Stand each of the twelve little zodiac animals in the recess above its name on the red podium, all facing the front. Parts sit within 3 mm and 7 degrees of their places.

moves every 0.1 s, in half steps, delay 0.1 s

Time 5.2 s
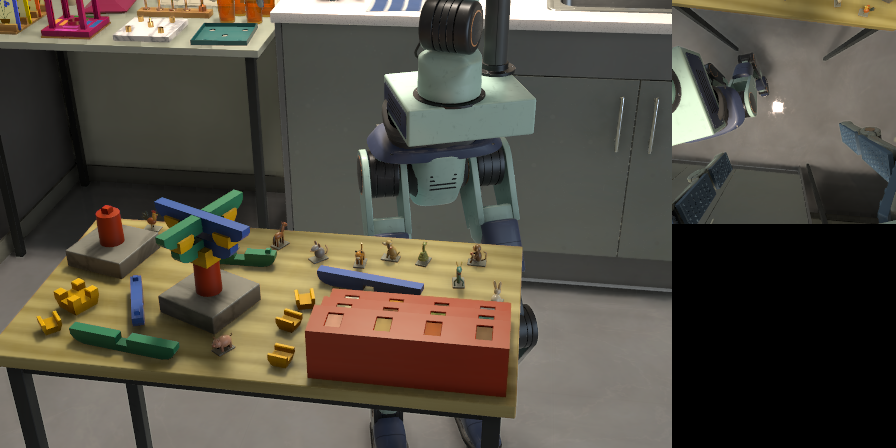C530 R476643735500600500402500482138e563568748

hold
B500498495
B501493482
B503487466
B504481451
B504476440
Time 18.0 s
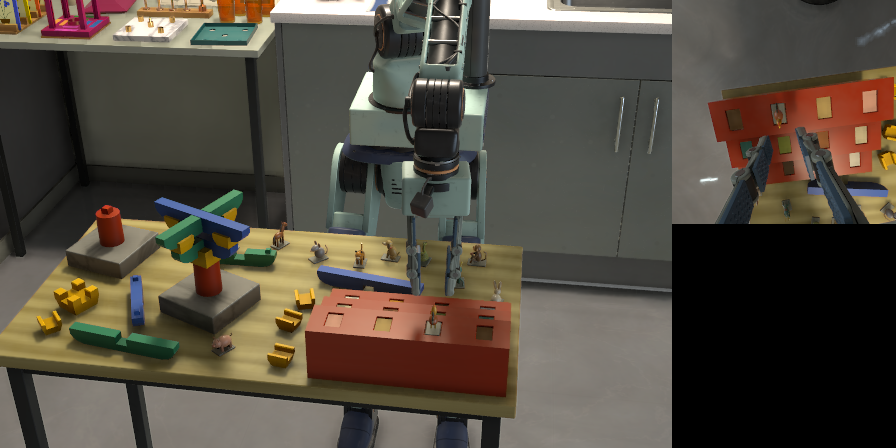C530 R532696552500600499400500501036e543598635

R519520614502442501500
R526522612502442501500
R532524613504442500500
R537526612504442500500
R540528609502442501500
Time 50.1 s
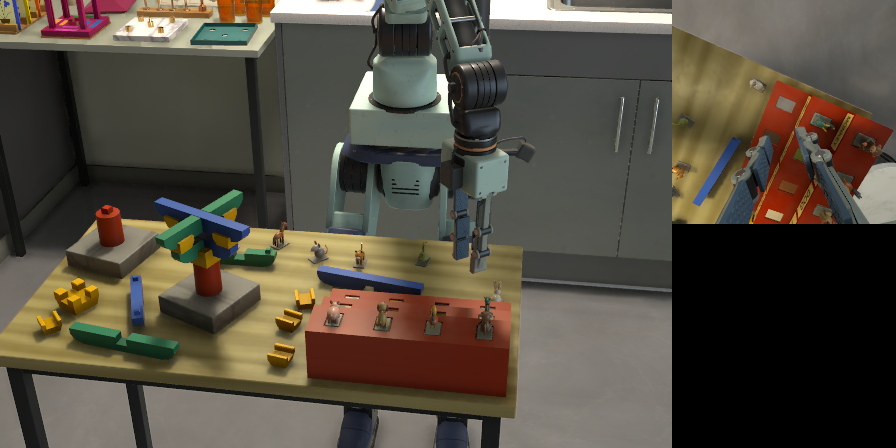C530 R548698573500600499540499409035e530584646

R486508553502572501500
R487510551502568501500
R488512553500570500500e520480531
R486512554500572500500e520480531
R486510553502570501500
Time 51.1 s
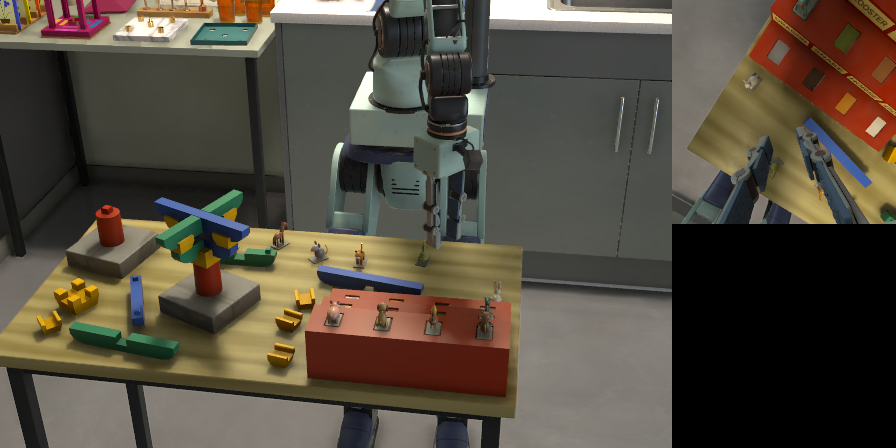C530 R541705602500600499420500440035e537572663

R486518553502570501500
R486518553500570500500
R486520553501570498500
R487520551501568498500
R488524549500566500500
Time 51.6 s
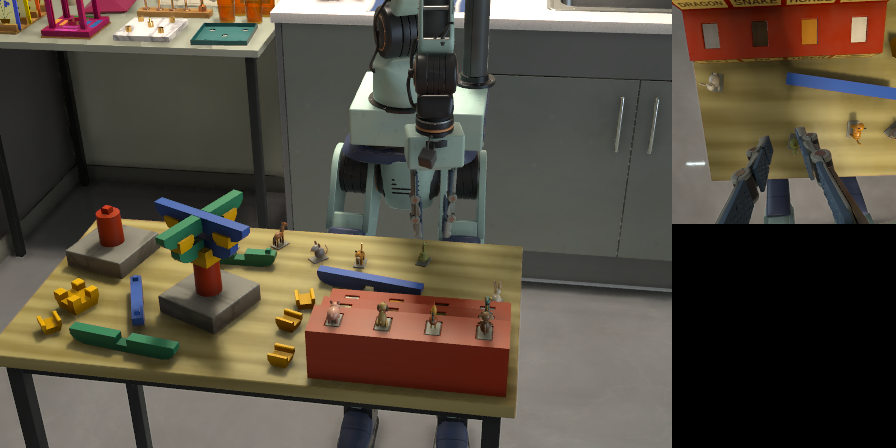C530 R537710617500600500400500503035e539569668

R491524541502556501500
R492524531502542501500
R495520519500526500500
R496512509500514500500
hold
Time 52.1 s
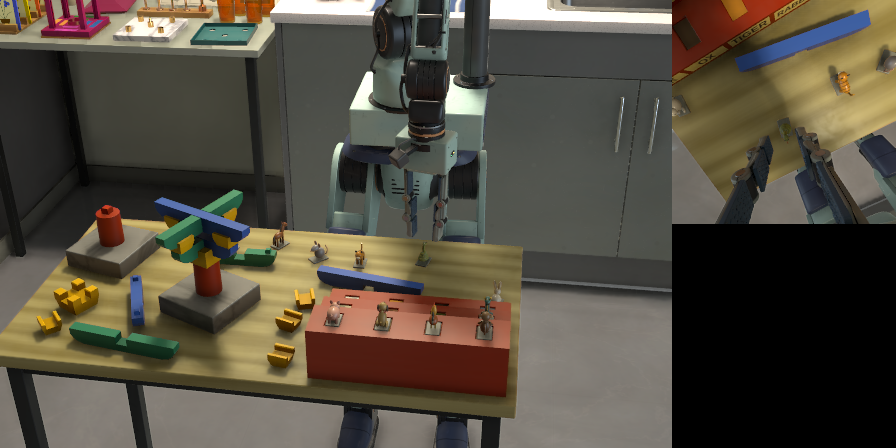C530 R535716625500600500409500542035e541569669

hold
hold
R502522501500496500500
R502542501500496500464
R500538500
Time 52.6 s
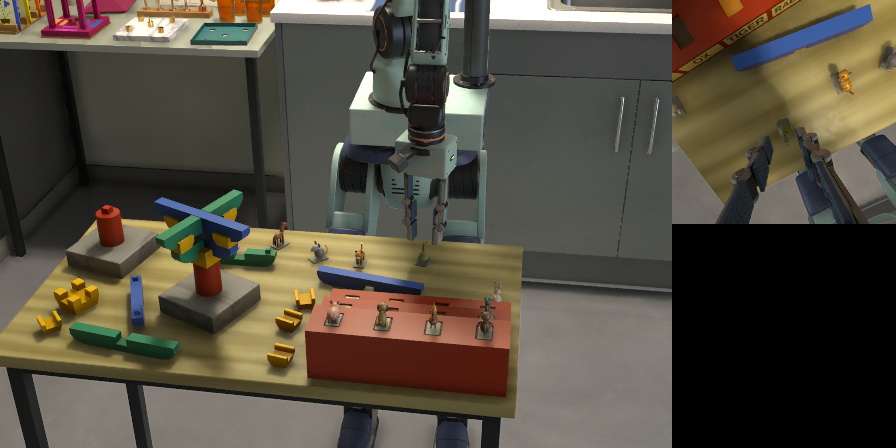C530 R535719625500600500409500542035e541570666

R500520500500498500500
hold
hold
hold
R500500500
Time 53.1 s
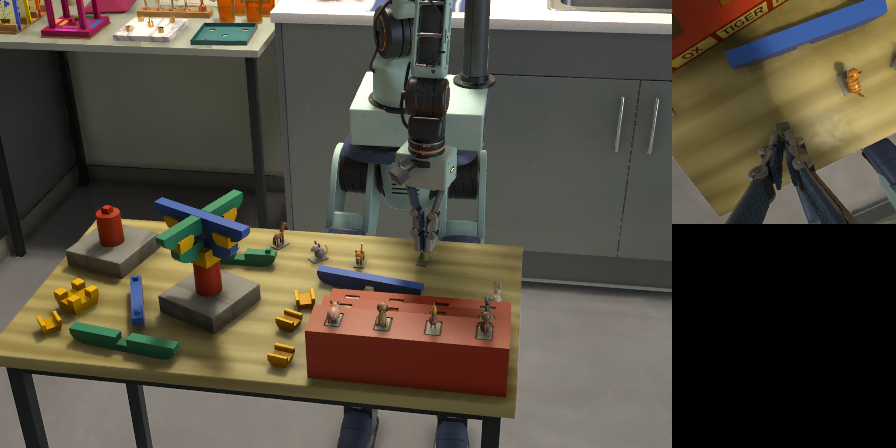C530 R535723625500600500409500541006e541573661

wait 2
R500482496
R499464485
R501454453500496500500
R500452421500490500500
R501452396500488500500e511512483
R499456384500488500500
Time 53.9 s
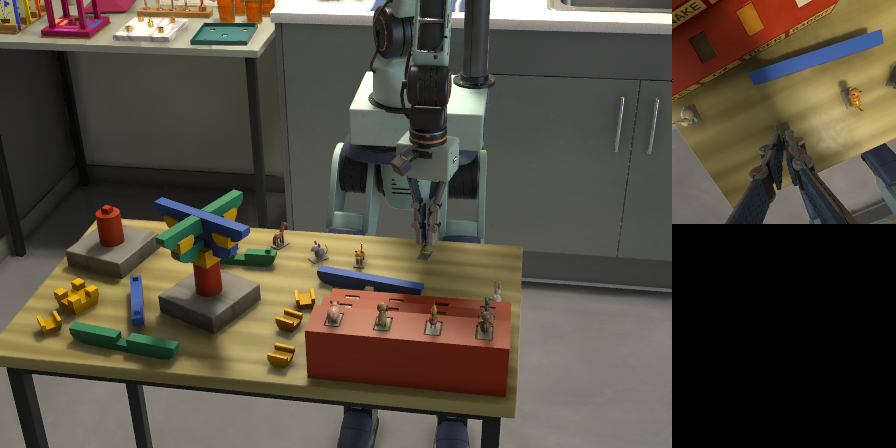C530 R535714616500600500407500538006e541571665

R502460377499486502500
R498466375499486502500
R499470373498486499500
R499476373498488499500
R502488383496488499500
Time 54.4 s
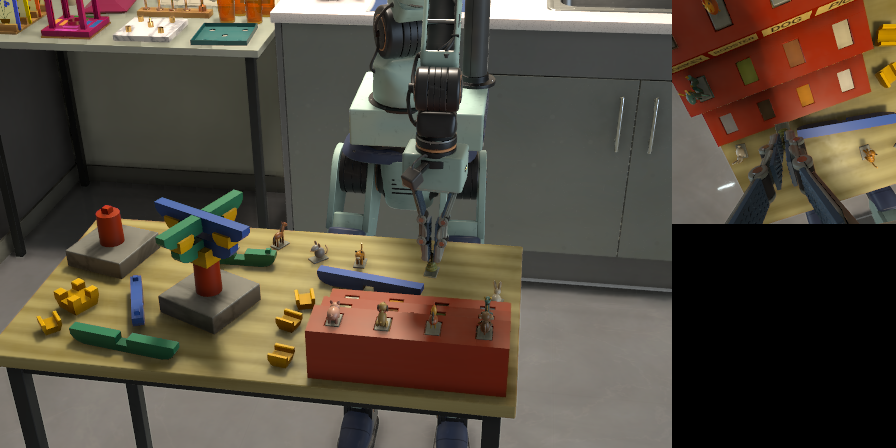C530 R535704583500600501403499526006e543580651

R502500394496488500500
R500516427
R502526460498496499500
R501518485
hold
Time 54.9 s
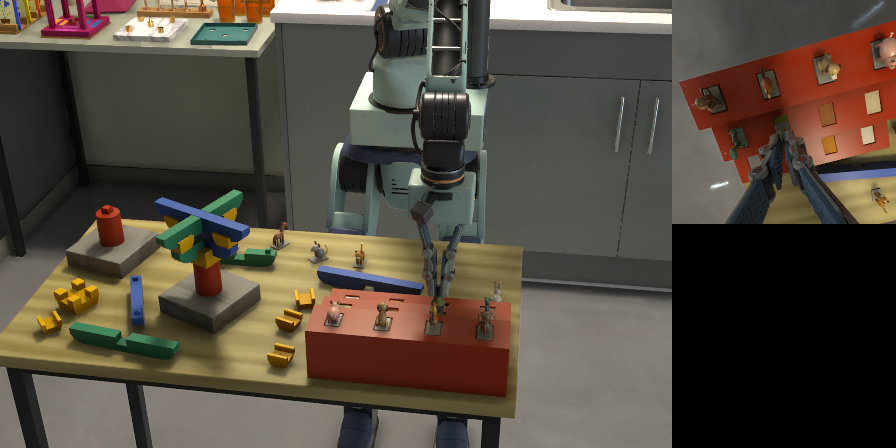C530 R535705560500600501402500518006e542595637

hold
R500500500
hold
R499506497
R499512497
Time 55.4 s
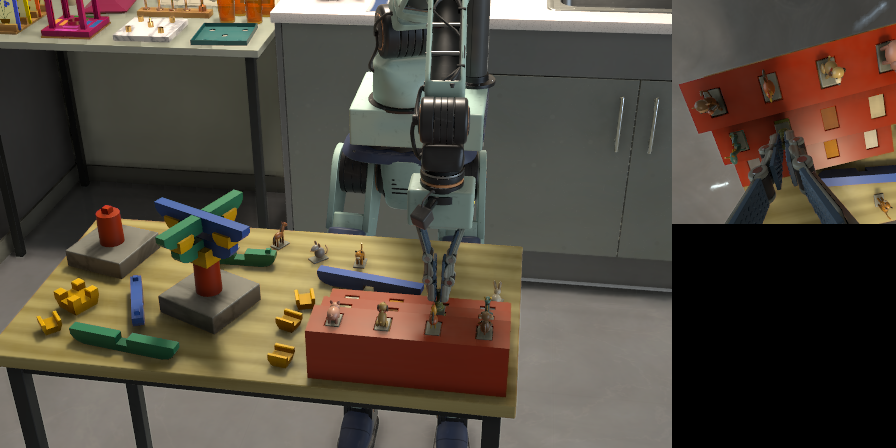C530 R535706559500600500402500518006e542595637

R501514498
R500512500
R499510502
R500506500500500500530
hold
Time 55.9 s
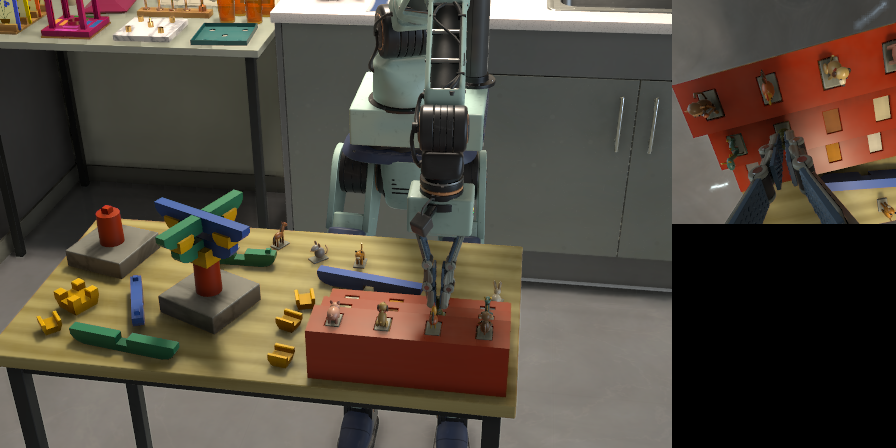C530 R535709559500600500402500518006e542596636

R502502501
hold
R500500500
hold
hold
hold
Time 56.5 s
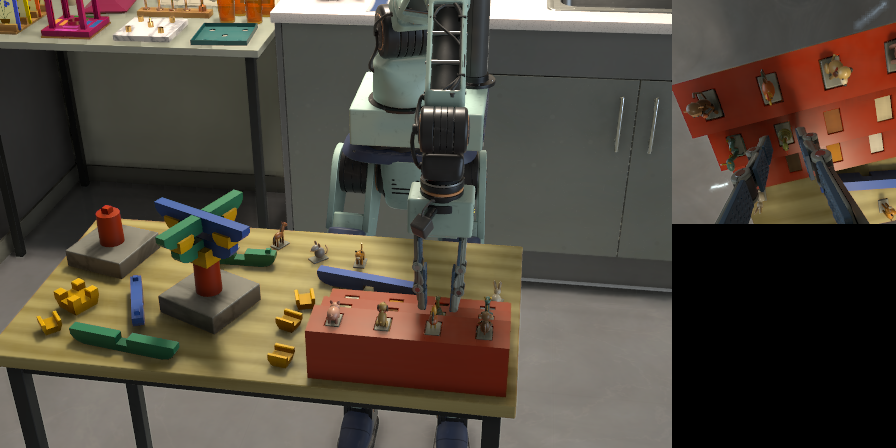C530 R535710559500600500402500518036e542597635

R500484500
R497468503
R485458518500502500500
R470462540500506500500
R449474562500512500500
R433486581500516500500
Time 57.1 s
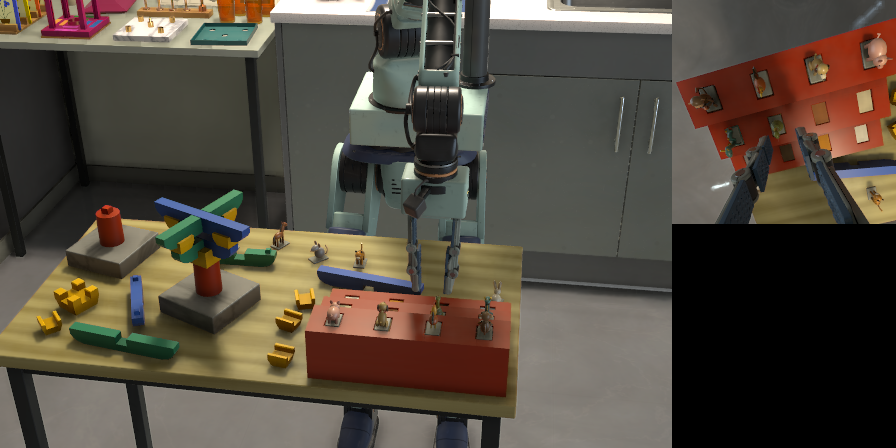C530 R532702563500600500402500520036e540590640

R427494590500516500500
R427498592500516500500
R424504593502516501500
R427508592502516501500e481472540
R427510590502516501500
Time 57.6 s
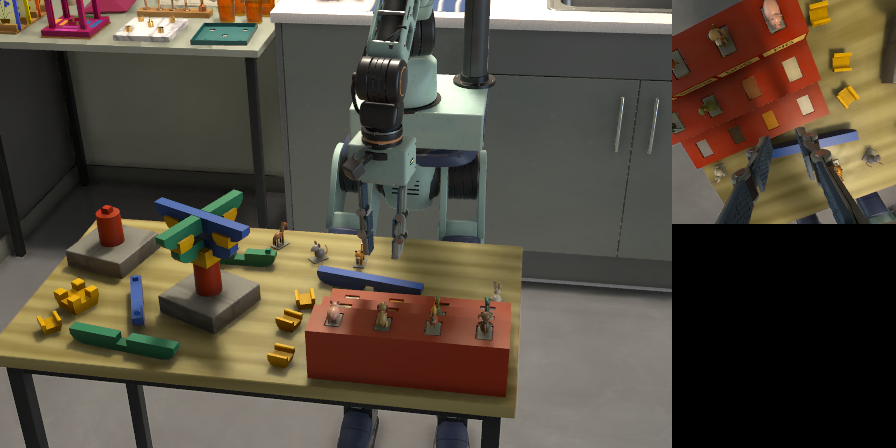C530 R513700587500600499406500534036e533577655

R427510592502516501500
R425512591502516501500
R424516593502516501500
R427518592502516501500
R427520592502516501500
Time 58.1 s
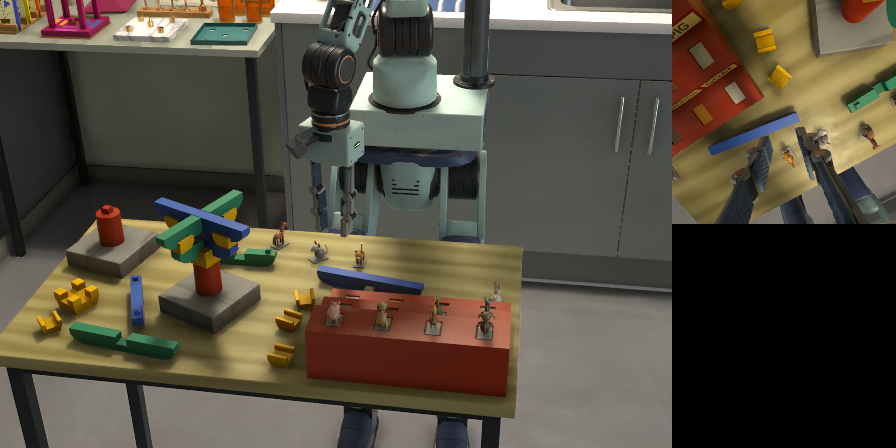C530 R493704612500600499412500548036e526571665

R427522590502516501500
R428526588502516501500
R435530580500514500500
R443534571502512501500
R463532548502508501500
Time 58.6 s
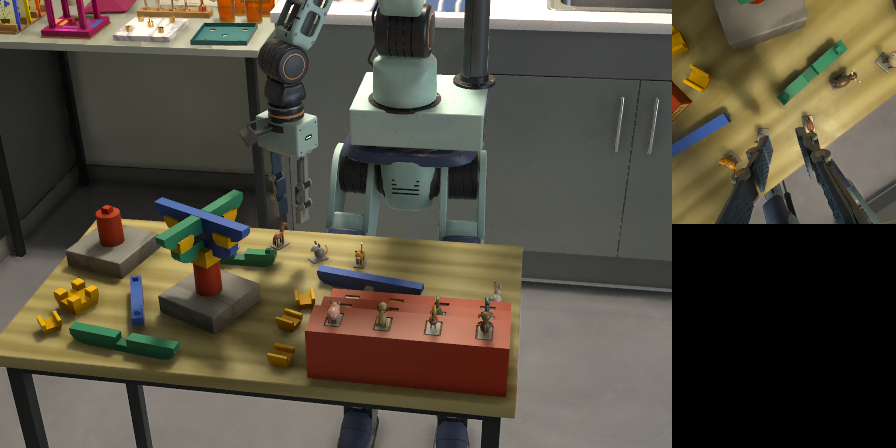C530 R473710636500600499420501560036e515570669

R479528526502504501500
R491516512
hold
hold
hold
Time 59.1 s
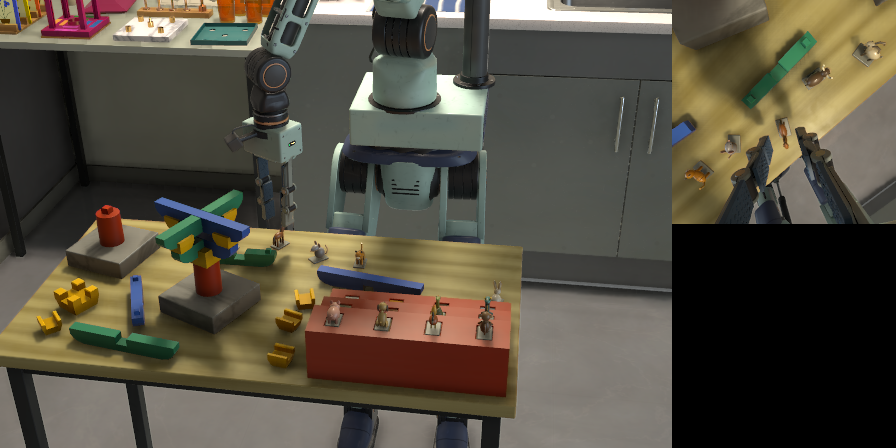C530 R467716643500600500423500563036e509572667

hold
R501518498
R501538498
R499550497
R498548499500502500464
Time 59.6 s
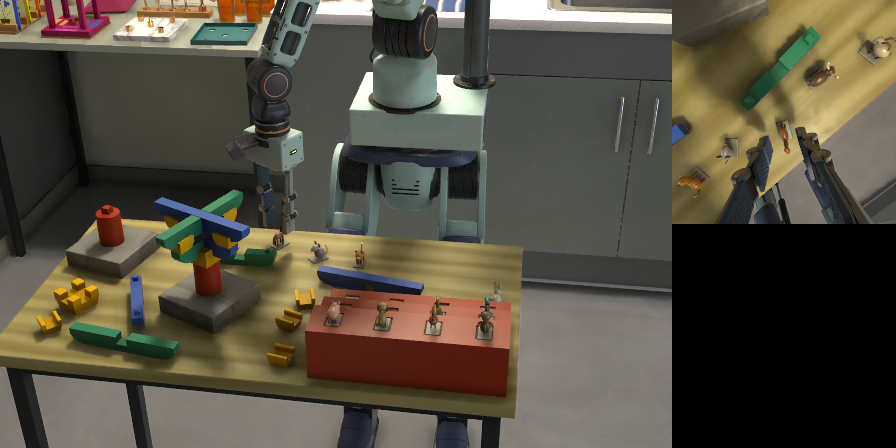C530 R467721643500600501423500563036e507575664

R500534500
R502518501
R500508500
R500502500
hold
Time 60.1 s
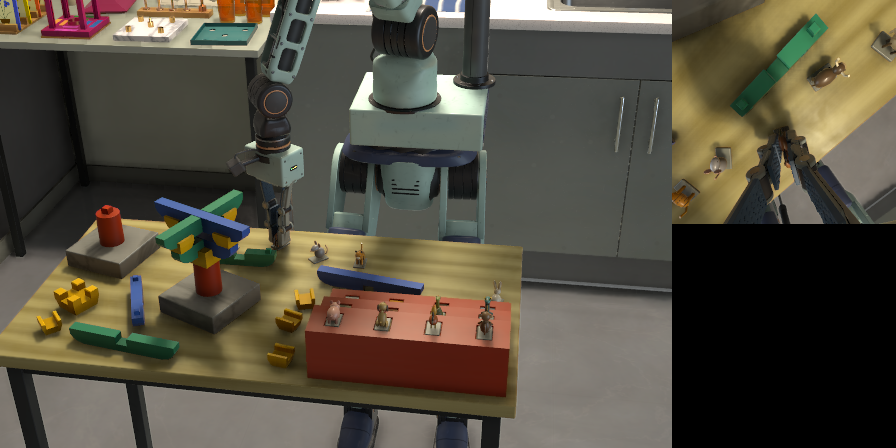C530 R467728643500600501423500564010e502579660

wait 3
R500486500
R503466497
R510446485500496500500
R522434465500492500500
R536438439500488500500
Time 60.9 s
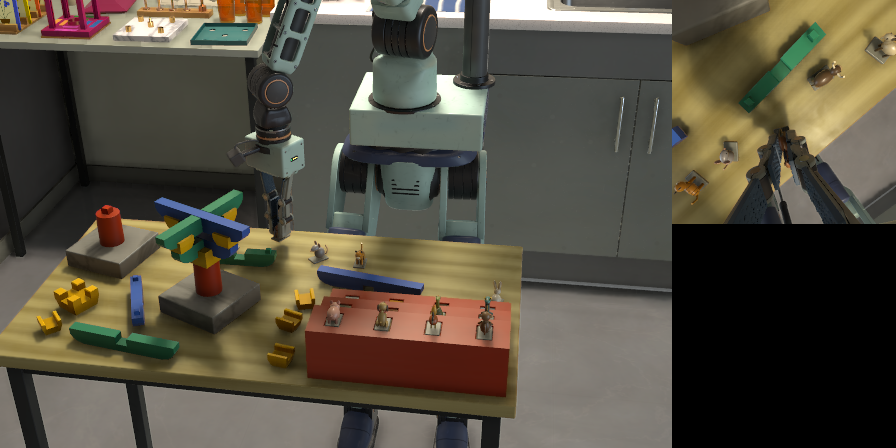C530 R468721642500600500422500563009e507575663

R551450417500486500500
R556464403500484500500
R560472399500482500500e543506476
R562480399498482499500
R562484399498482499500
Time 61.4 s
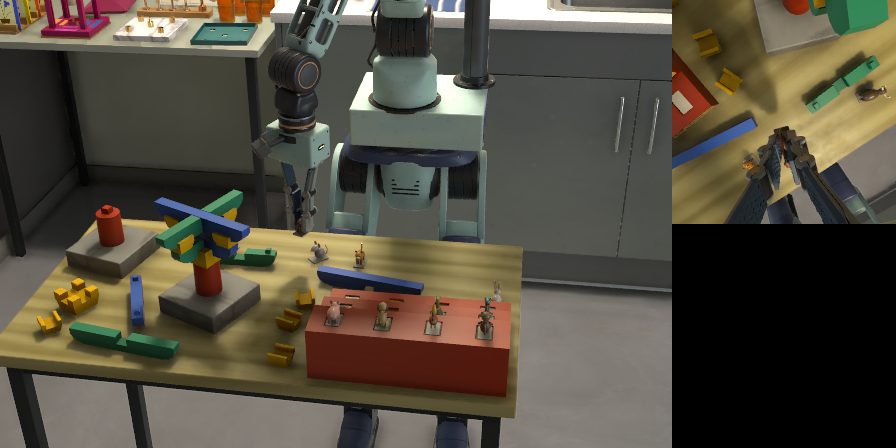C530 R481708620500600501414499552009e521572663

R561488401498482499500
R562492397498482499500
R562496397498482499500
R560498397500482500500
R562500399498482499500
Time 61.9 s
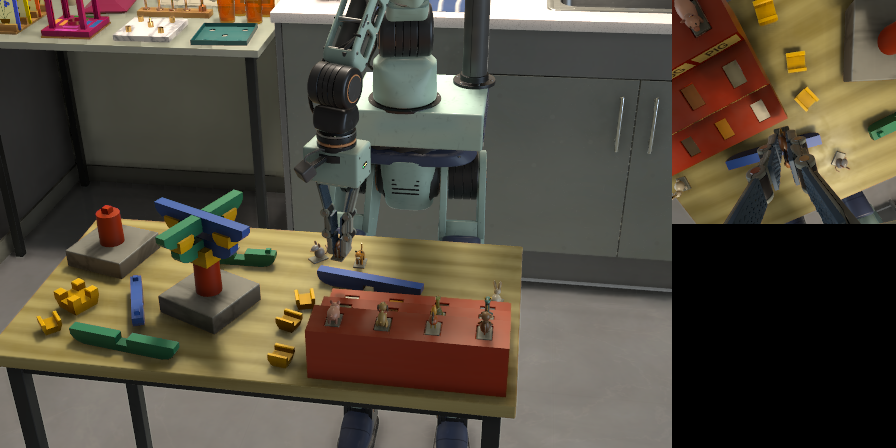C530 R498705592500600500407500537009e528579652

R562504399498482499500
R557510406498484499500
R550516418498486499500
R534520444498490499500
R518522470
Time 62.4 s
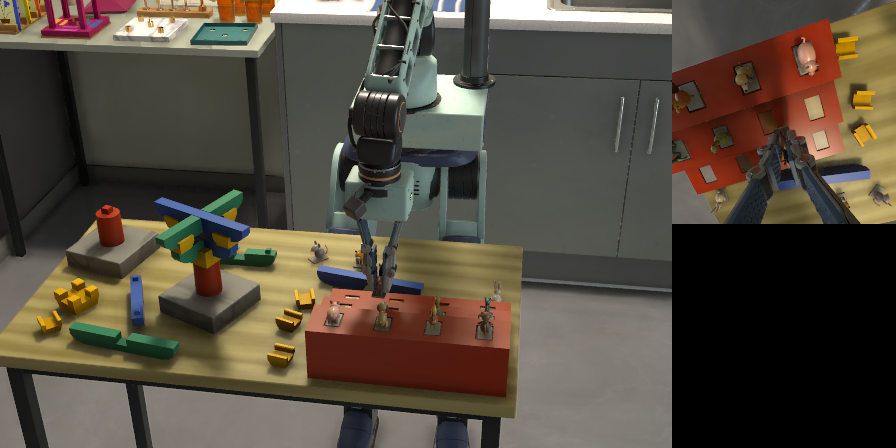C530 R514707567500600501402500522009e533592639

R504516489498498499500
hold
hold
hold
R500506500
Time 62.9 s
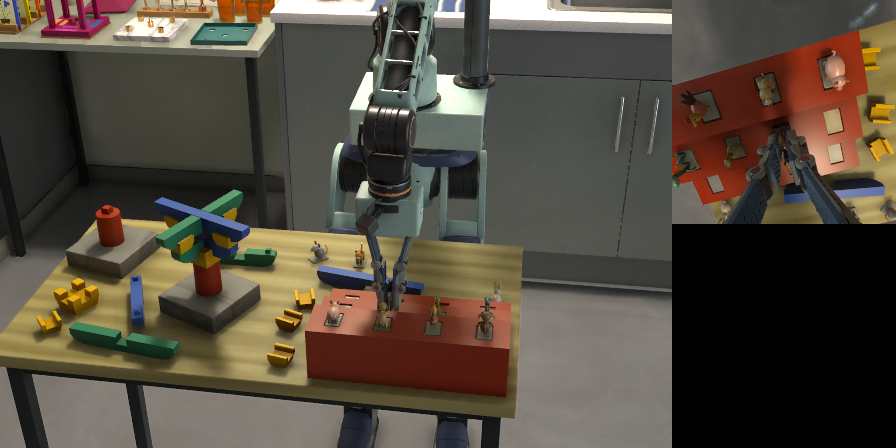C530 R516711563500600500402500519009e533595636

R501512498
R501514498
R500512500
R500508500
R500506500500500500526
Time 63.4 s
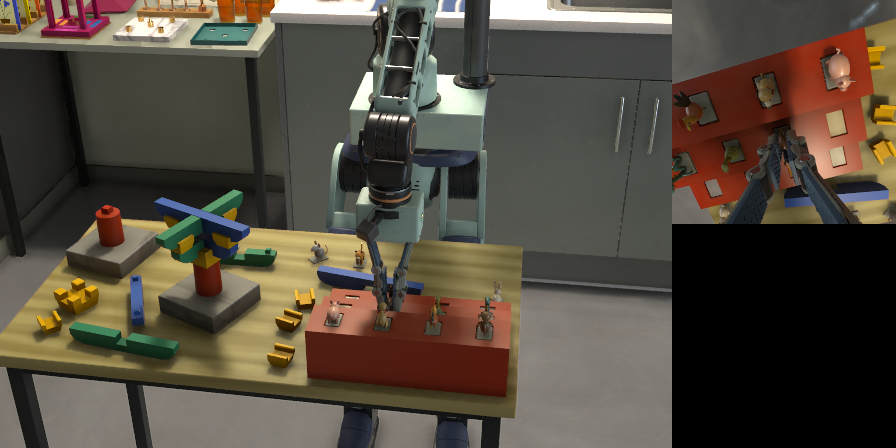C530 R517713562500600500402500519009e533597635

hold
hold
hold
hold
R500500500
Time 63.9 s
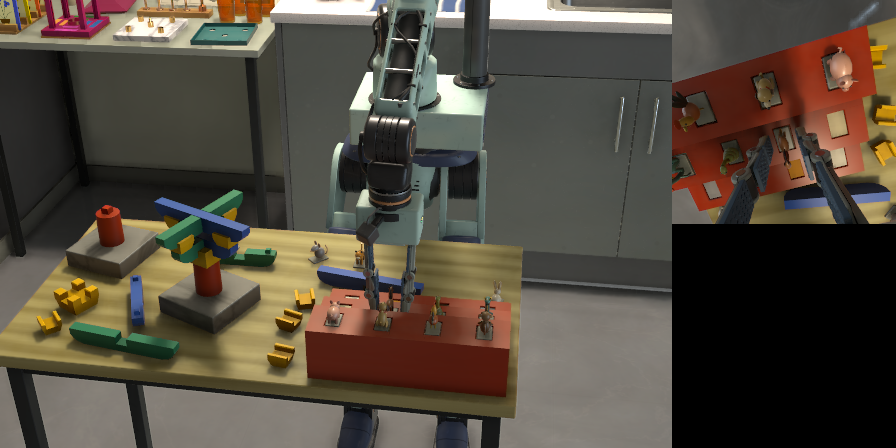C530 R517714562500600500402500519036e533597635

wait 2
R500484500
R500464500
R499444504498502499500
R497440514500508500500
R489448541500522500500e513456539
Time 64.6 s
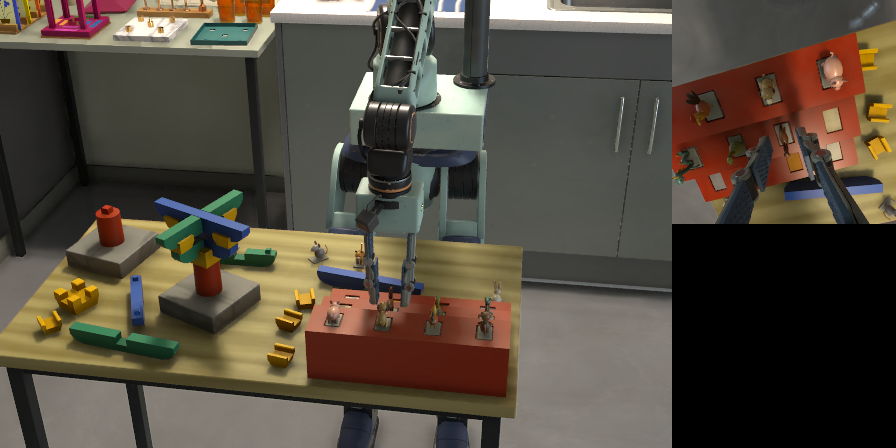C530 R517707563500600500402500520036e533593637

R483466568500540500500
R475480589500554500500
R467488599502560501500
R462494599503562499500
R459498598501564498500
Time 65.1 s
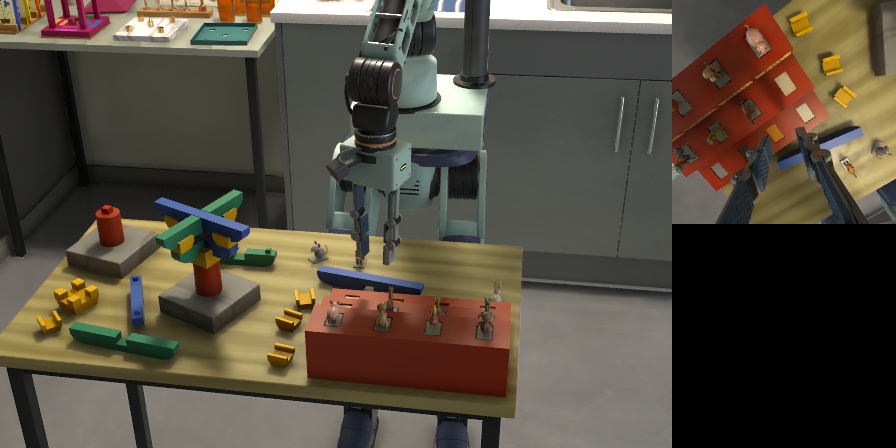C530 R511698582500600499417500556036e536580651

R453500596502566501500
R450502592502566501500
R445506588502566501500
R440508586502566501500
R437508581502566501500
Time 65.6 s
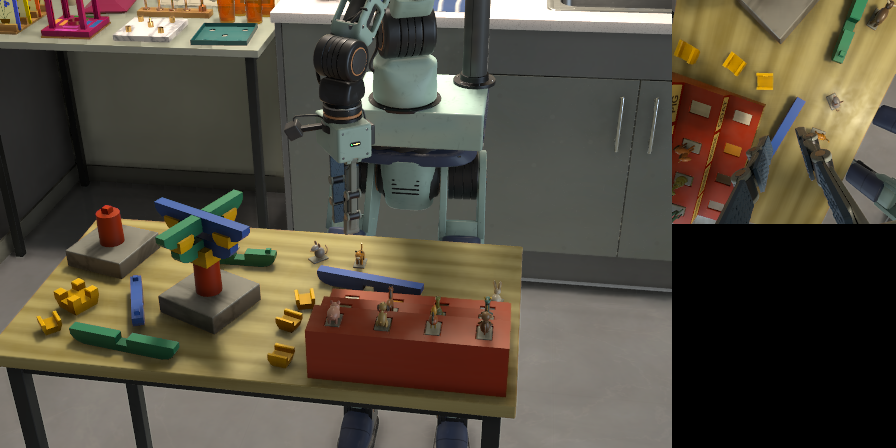C530 R498699607500600499465501594036e534571664

R434508578502566501500
R430510572500564500500
R424512570500566500500
R420514564502566501500
R416514562502566501500
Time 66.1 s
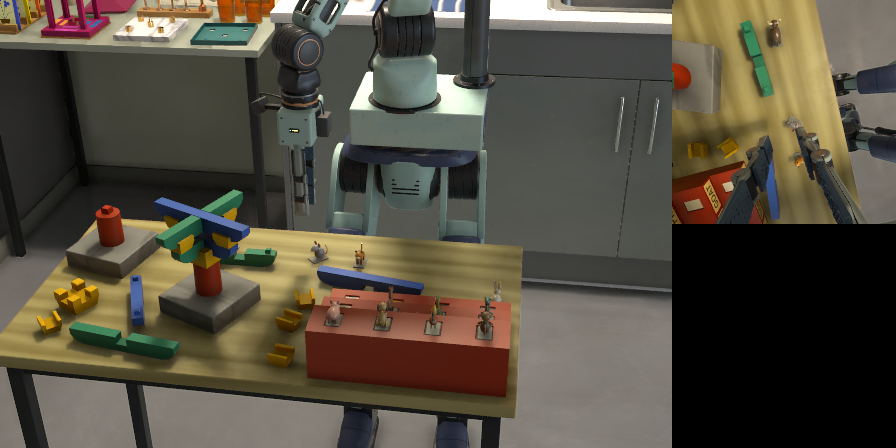C530 R479701628500600499527501596036e528569667

R414516557502564501500
R409516553502566501500e462528458
R408518546500564500500e456534453
R404520545499564502500
R402522540501562503500
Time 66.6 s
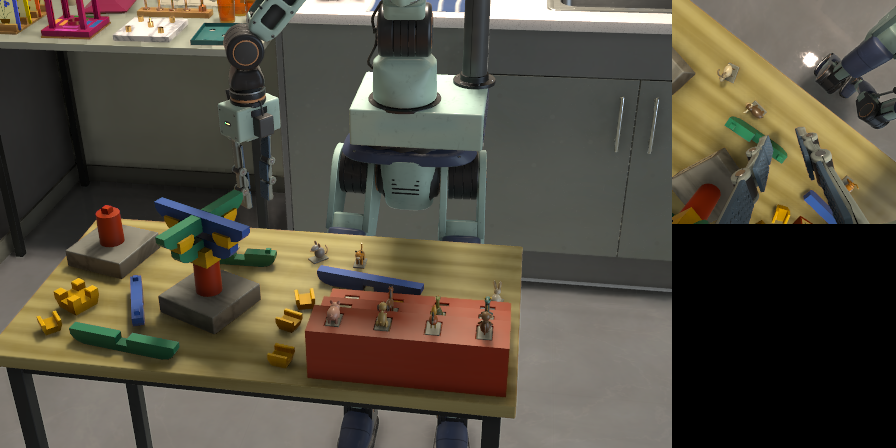C530 R455706643501600500578499562036e518576658

R401524535502562501500
R408526529500556500500
R415528526499550502500
R440528516499534502500
R465526508499520502500
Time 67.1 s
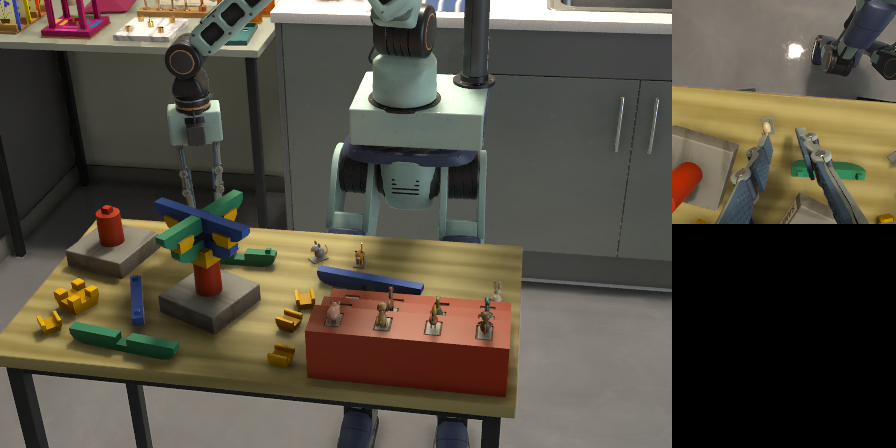C530 R430713652501600500599499512036e499590648

R486514503
R496504499501502503500
R501500498
hold
R500502500
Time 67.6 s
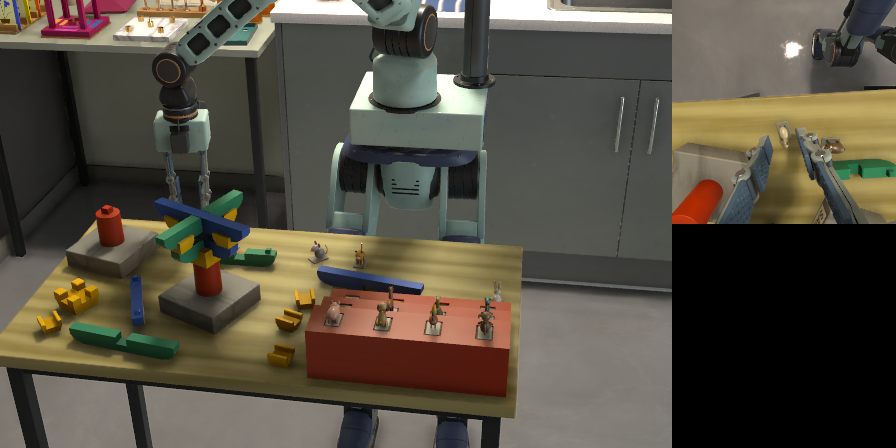C530 R425716653500600500600500502036e495594646

R501518498
R501538498
R499548497
R499548497500498500464
R500536500
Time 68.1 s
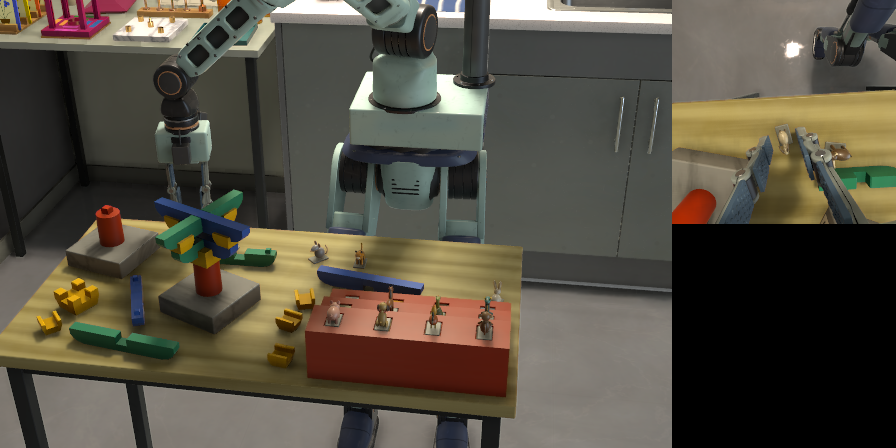C530 R425723653500600500600500502036e493597645

R502520501
hold
R500502500
hold
hold
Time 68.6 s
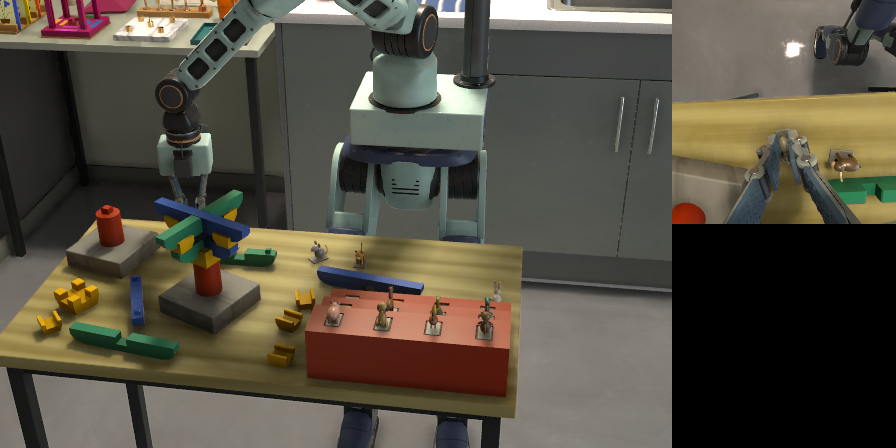C530 R425728653500600501600500503012e490600644

R500484500
R503464499499498502500
R520440493498488499500
R539424487500474500500
R562426477500458500500
R580440468501446498500
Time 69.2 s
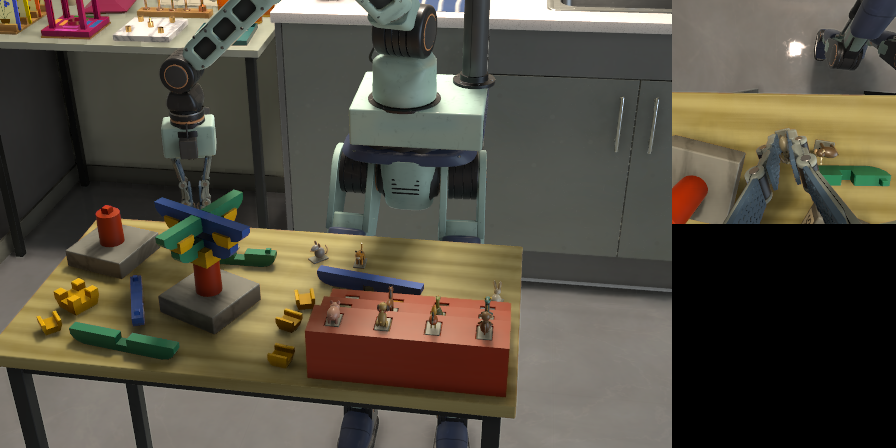C530 R429716651499600500599501513012e498591647

R587454462503438499500e574448530
R587464458503434499500e568458530
R585474451501432498500
R582480448501432498500
R578486446501432498500
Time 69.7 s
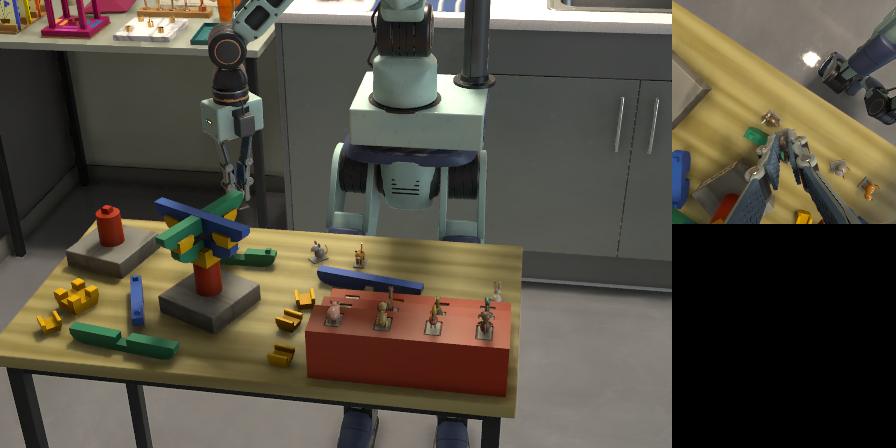C530 R452704641499600500576501565012e517577657

R575490443501432498500
R571492437501430498500
R568494434501430498500
R562496432499432497500
R559500428498432499500
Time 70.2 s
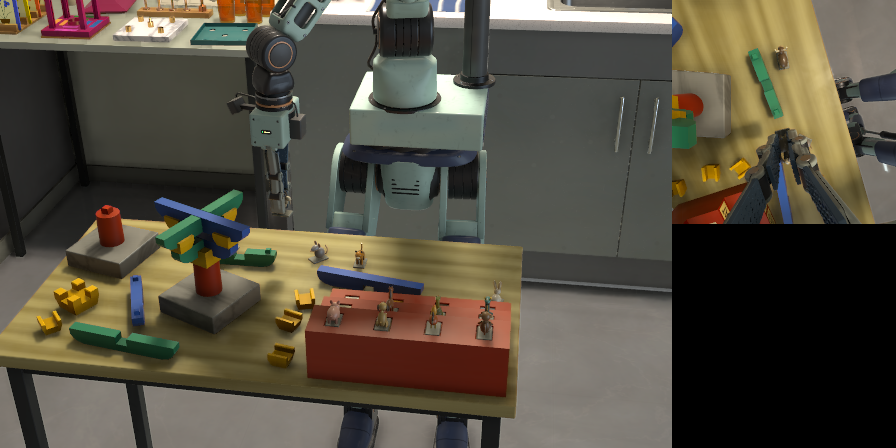C530 R472701624500600501520499598012e526572662

R554502424500432500500
R550504418500430500500
R546506417498430499500
R543506416498432499500
R538508412500430500500
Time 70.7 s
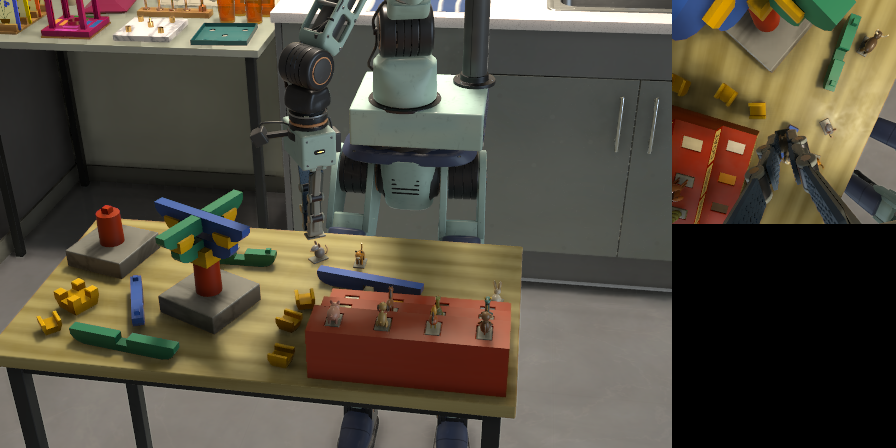C530 R486702604500600501456499590012e528575657

R534512406500430500500
R530516404499432497500
R525516405498434499500e493546450
R519518409498438499500e493550450
R516522418498446499500
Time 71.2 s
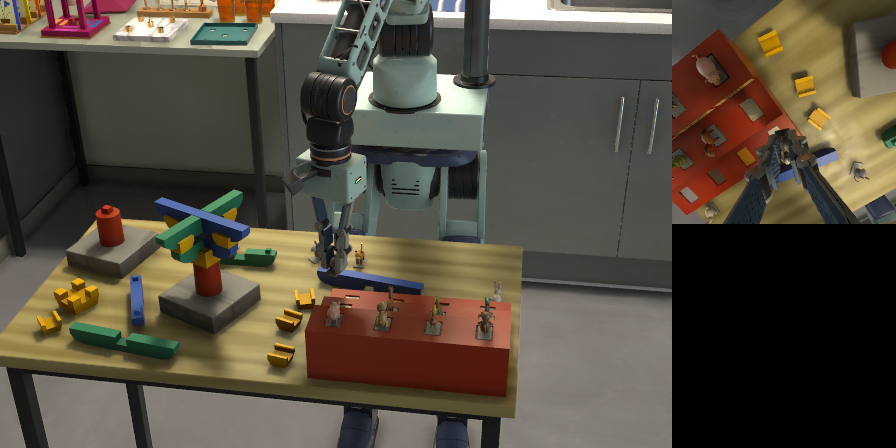C530 R495705579500600501411500545012e527586644

R509524443498462499500
R503524469497480501500
R502514488
hold
hold
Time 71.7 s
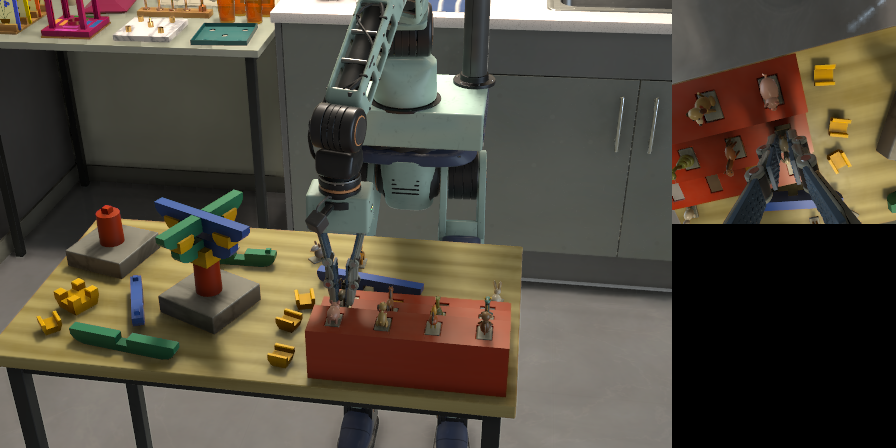C530 R498711565500600500401500516012e525595636

hold
R499506497
R499512497
R498514499
R498512499500498500500
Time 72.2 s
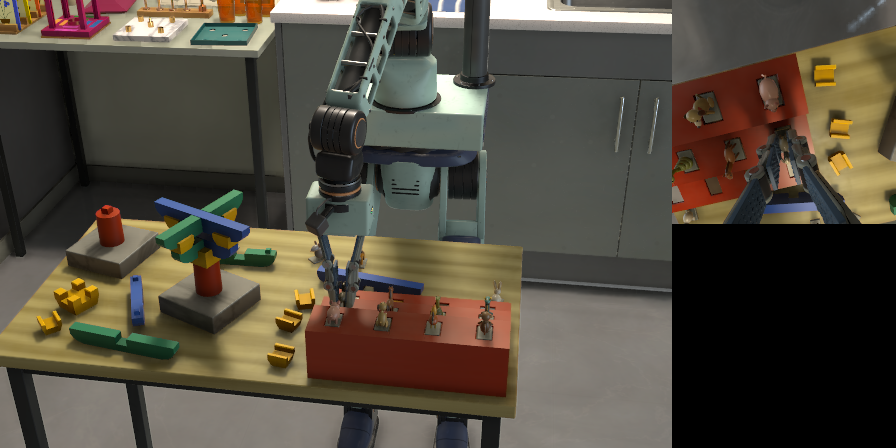C530 R498712565500600500401500516012e525596635

R500510500
R500506500500500500524
hold
R500502500
hold
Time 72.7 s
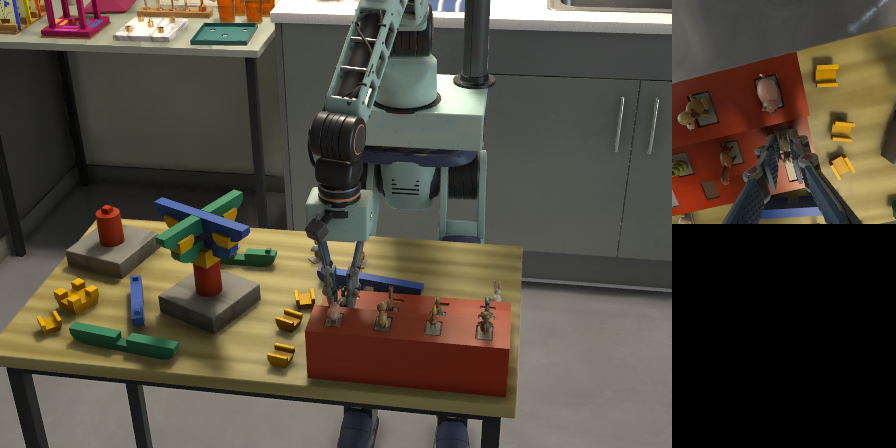C530 R498714565500600500401500516020e524597635

hold
hold
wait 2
R500484500
R500464500
R500440500
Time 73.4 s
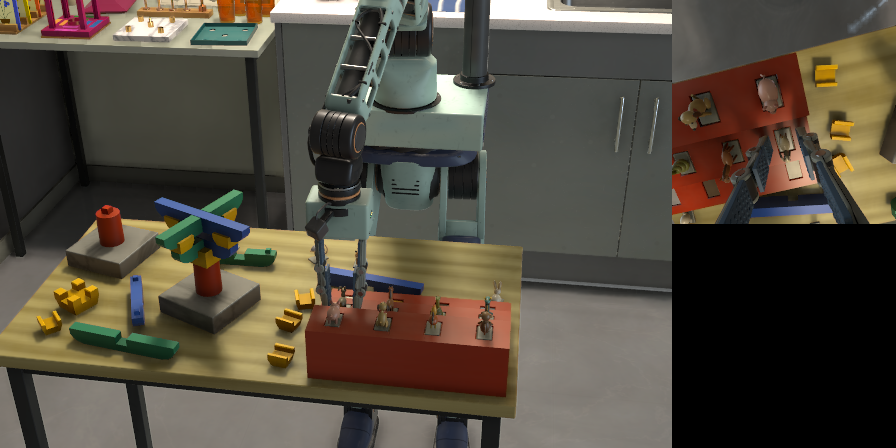C530 R498712565500600500401500516036e524596635

R500430504500498500500
R497446518500482500500
R494468534503464499500
R491488552503448499500
R489500562500436500500
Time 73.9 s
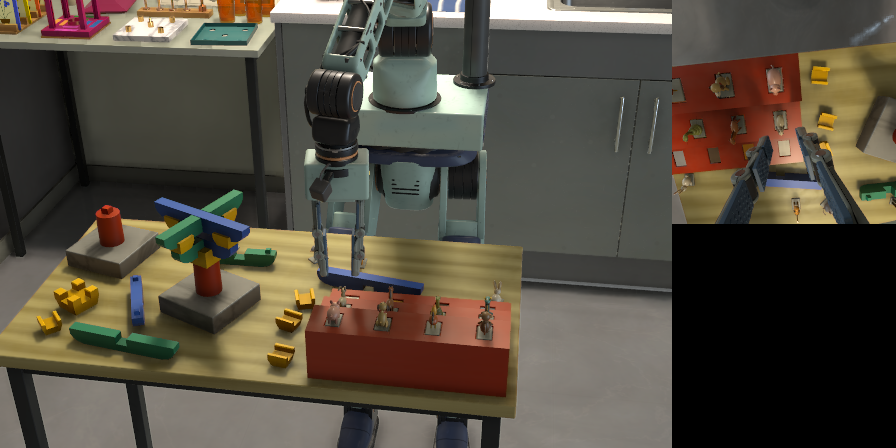C530 R497699570500600500400500497036e524588642

R489506569500430500500
R490508571502428501500
R491512569502430501500
R489514569503430499500
R488514570503428499500
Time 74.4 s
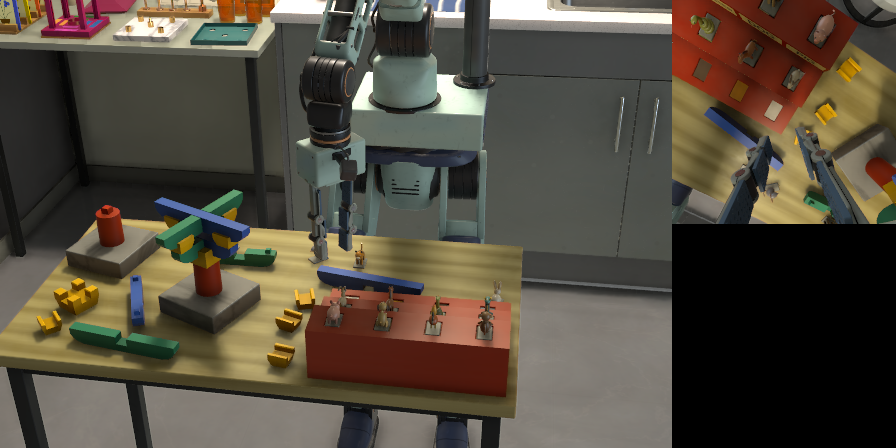C530 R494701589500600500422500437036e518578654

R488516570500428500500
R488516570500430500500
R488518570502430501500
R489520569502428501500
R490522567503430499500
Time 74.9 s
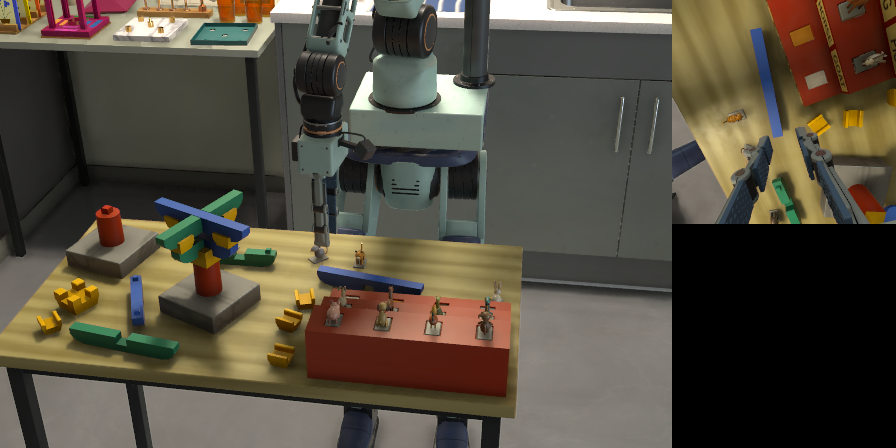C530 R491705608500600500478500402036e512572665

R488524570503428499500
R488526570500430500500
R491526563500436500500
R491528557502442501500
R493526540502458501500
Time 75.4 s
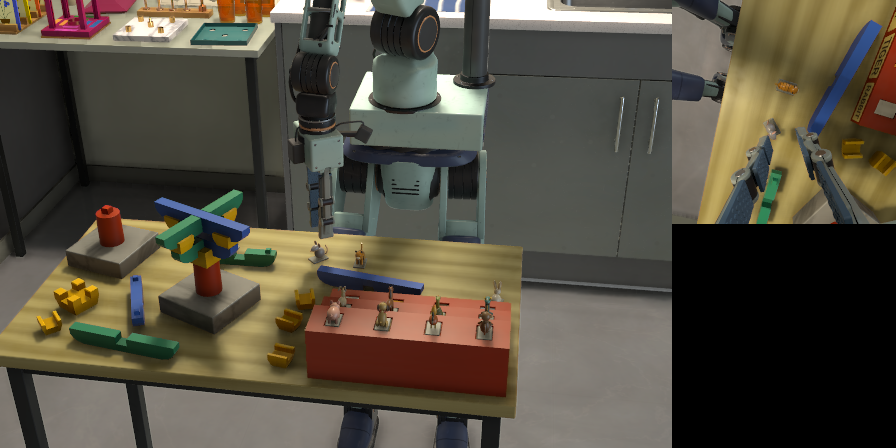C530 R488712626500600500541500409036e507570673

R497522525500474500500e491504496
R498514510500488500500e497504492
Re500502496
R500500500
hold
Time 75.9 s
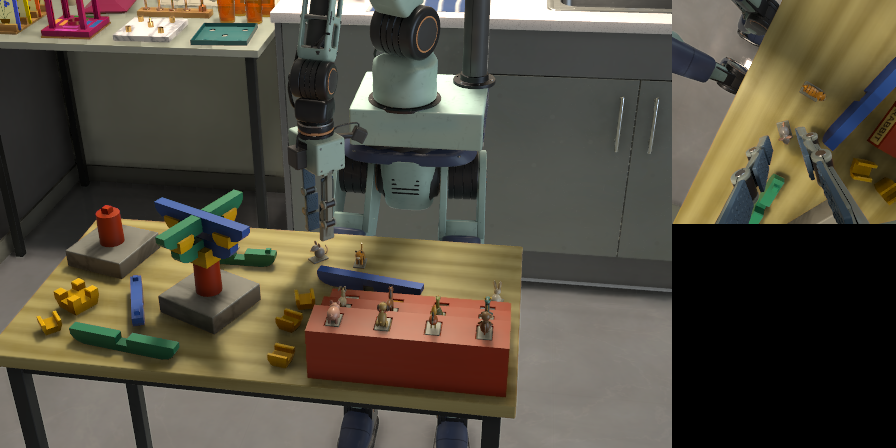C530 R487716630500600500556500417036e504571673

R500502500
R500520500
R498538499
R498550499
R498548499500500500464
R500536500
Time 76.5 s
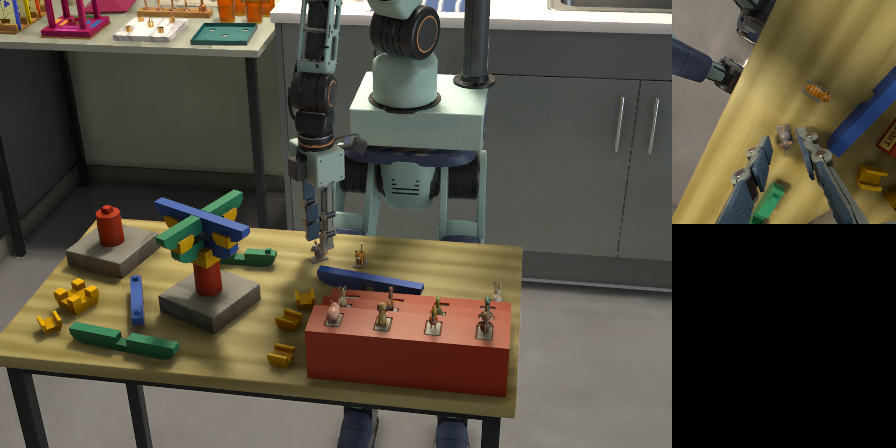C530 R487723630500600500556500417036e501575668

R500520500
R500508500
hold
hold
hold
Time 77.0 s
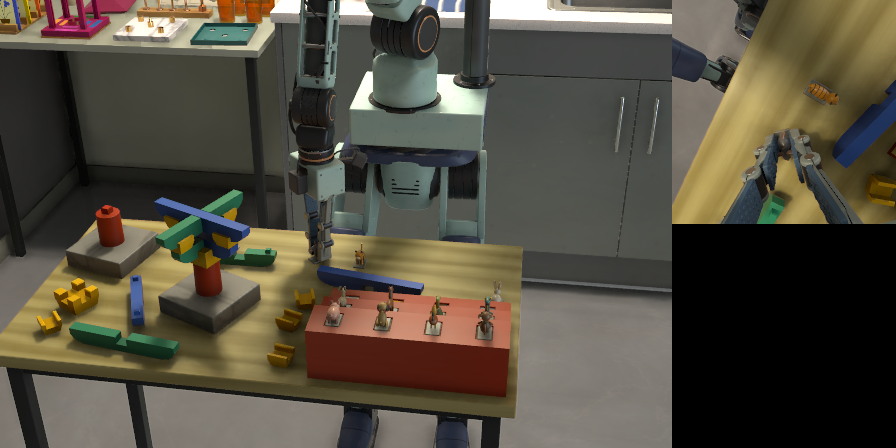C530 R487728630500600500556500417018e499578664

hold
R503484499
R506466496500504500500
R522448481500522500500
R543440465501542498500
R561446451500556500500
R569460441500566500500
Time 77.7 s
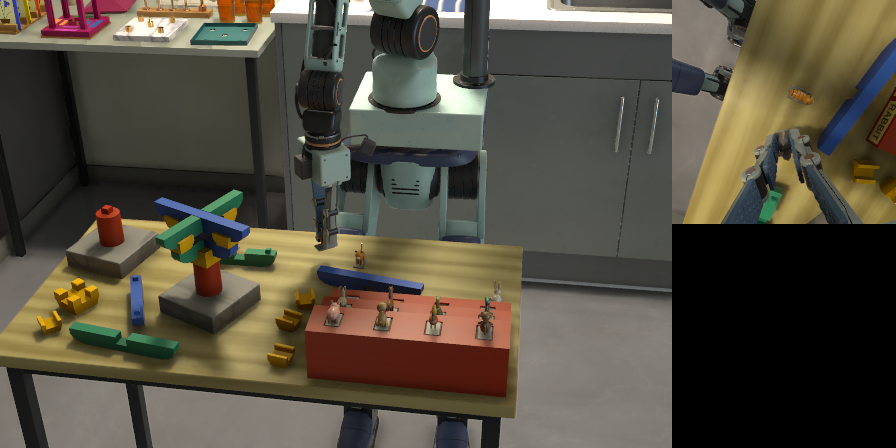C530 R492718626500600500541500409018e506572669

R573470438501572498500
R573476438500572500500
R573482438498572499500
R575486438498570499500
R573490436498572499500e554514471
